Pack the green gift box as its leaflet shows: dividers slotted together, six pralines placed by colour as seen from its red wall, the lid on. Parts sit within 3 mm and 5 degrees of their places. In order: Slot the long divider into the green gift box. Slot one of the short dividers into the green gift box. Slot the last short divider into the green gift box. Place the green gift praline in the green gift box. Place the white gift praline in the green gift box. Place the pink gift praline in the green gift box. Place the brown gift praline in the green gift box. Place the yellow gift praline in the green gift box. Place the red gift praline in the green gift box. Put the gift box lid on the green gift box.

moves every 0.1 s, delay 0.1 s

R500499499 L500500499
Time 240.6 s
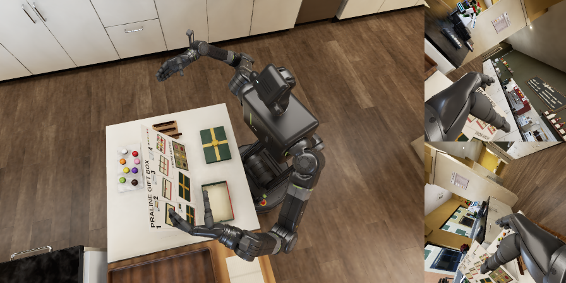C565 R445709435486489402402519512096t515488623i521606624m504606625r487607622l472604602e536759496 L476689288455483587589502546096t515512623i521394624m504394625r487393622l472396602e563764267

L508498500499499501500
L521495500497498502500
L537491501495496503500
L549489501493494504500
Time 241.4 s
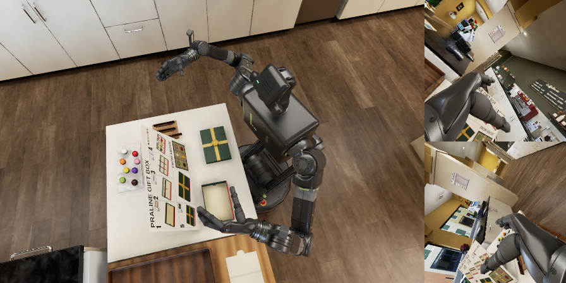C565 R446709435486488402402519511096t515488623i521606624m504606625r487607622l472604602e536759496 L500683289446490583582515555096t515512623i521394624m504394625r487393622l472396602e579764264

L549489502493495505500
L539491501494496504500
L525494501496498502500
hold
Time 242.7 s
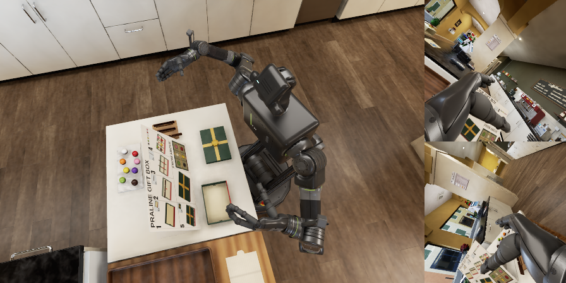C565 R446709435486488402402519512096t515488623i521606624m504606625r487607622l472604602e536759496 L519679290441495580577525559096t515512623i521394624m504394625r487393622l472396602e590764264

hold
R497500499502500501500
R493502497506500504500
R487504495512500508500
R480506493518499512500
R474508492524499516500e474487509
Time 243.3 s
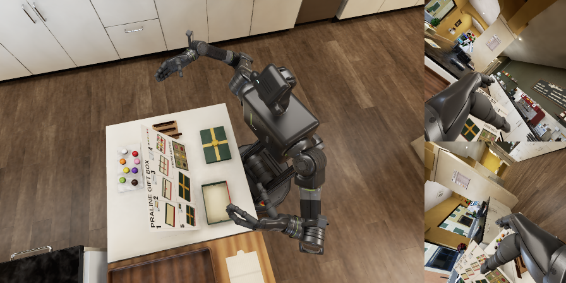C565 R444710434487495401402513513096t515488623i521606624m504606625r487607622l472604602e534758497 L519679290441495580577525559096t515512623i521394624m504394625r487393622l472396602e590764264

R468511490530499520500e469482510
R463513488536498524500e463478510
R459515487540497526500
R455515486544496529500
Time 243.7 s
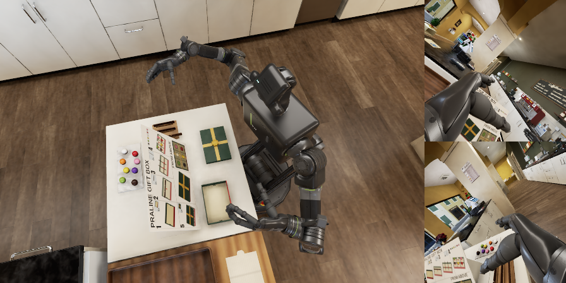C565 R432715431486527405402484510096t515488623i521606624m504606625r487607622l472604602e522752500 L519679290441495580577525559096t515512623i521394624m504394625r487393622l472396602e590764264

R453515487547495530500
R452514489548494530500
R453511491549493530500
R454508493548492529500
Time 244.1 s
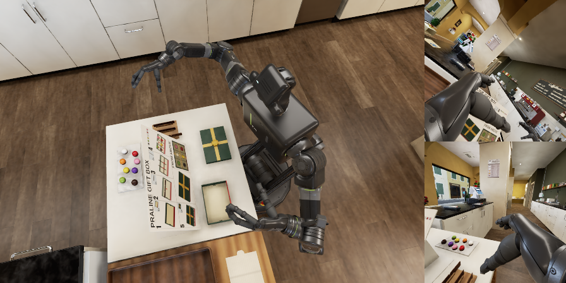C565 R415722427473569433416449482096t515488623i521606624m504606625r487607622l472604602e505741502 L519679290441495580577525559096t515512623i521394624m504394625r487393622l472396602e590764264

R458503495546492527500
R462501497543492525500
R468498497537493522500
R473496498531494518500
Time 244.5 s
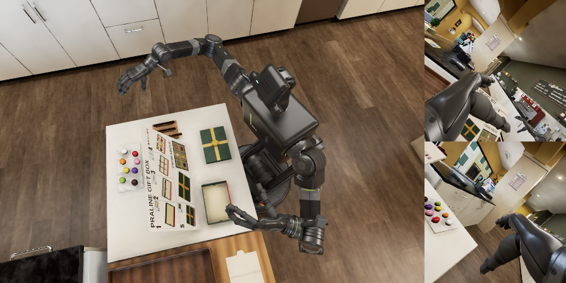C565 R397725427449583476440446441096t515488623i521606624m504606625r487607622l472604602e491728499 L519679290441495580577525559096t515512623i521394624m504394625r487393622l472396602e590764264

R480495499524496513500
R487495499516497508500
R494497500508499505500
hold
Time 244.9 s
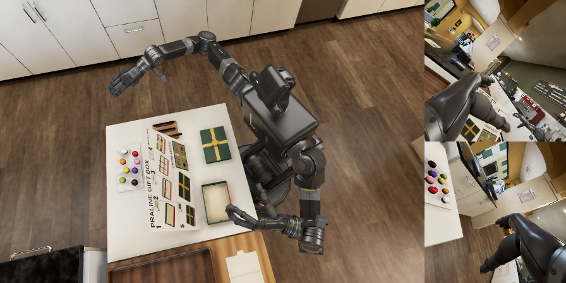C565 R388724427435576499454459421096t515488623i521606624m504606625r487607622l472604602e484721497 L519679290441495580577525559096t515512623i521394624m504394625r487393622l472396602e590764264

L501499500
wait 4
R501498499
hold
hold
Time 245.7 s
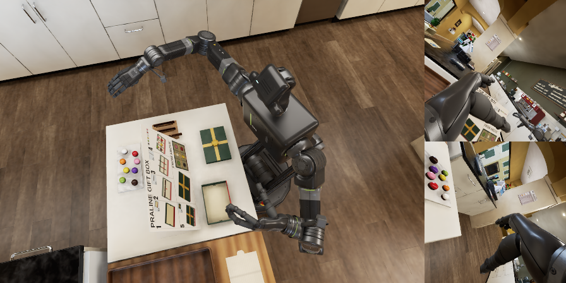C565 R388724428433574500455460420096t515488623i521606624m504606625r487607622l472604602e484721496 L519679290441495580577525559096t515512623i521394624m504394625r487393622l472396602e590764264

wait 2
Rr500498500
Ri501500500m501500500r500475500l501490505
Ri502500500m502500500r501445484l504460505
Rr502441459l507438484
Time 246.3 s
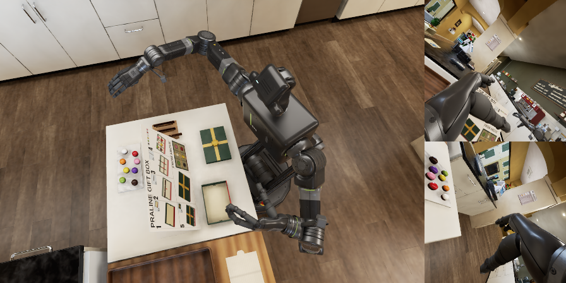C565 R388723427433574500455460420096t515488623i522605624m504606625r487591622l472599605e484721496 L519679290441495580577525559096t515512623i521394624m504394625r487393622l472396602e590764264

Ri502500500r502461446l506448457
Rr502487462l503475456
Rl500497475
Rr500500496l500500493
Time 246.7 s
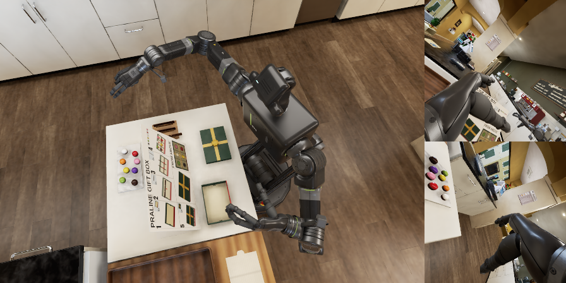C565 R388723427433574500455460420096t515488623i524605624m506606625r490540569l479538566e484721496 L519679290441495580577525559096t515512623i521394624m504394625r487393622l472396602e590764264

Rr500500498l501500498 B499501501
Rl501500498 B492506505
B480515512
Rl500500498 B467525520
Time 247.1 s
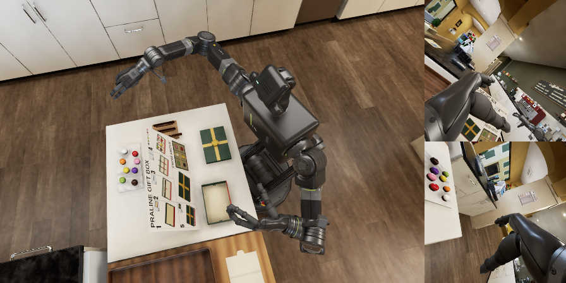C565 R388724426434575500456460420096t515488623i524605624m506606625r490540566l479538562e485721496 L521679290440495580577524559096t515512623i521394624m504394625r487393622l472396602e592764264

B459531525
B456534527
Rl500501499 B458532526
B465527522
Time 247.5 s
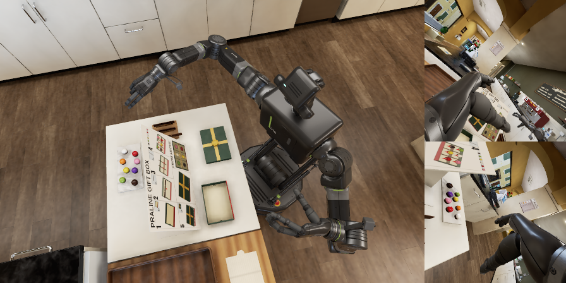C565 R409722411433574495462460417096t515488623i524605624m506606625r490540566l479538560e497721489 L551679285434494575572525565096t515512623i521394624m504394625r487393622l472396602e619764264

R496502500 B477517515
hold
hold
hold
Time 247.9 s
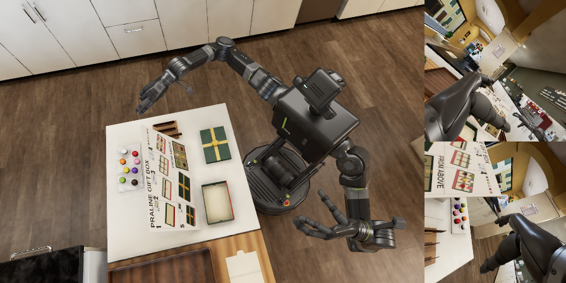C565 R419722404433574493465460415096t515488623i524605624m506606625r490540566l479539560e505721484 L565679283432494573570525567096t515512623i521394624m504394625r487393622l472396602e638764266

hold
hold
hold
hold
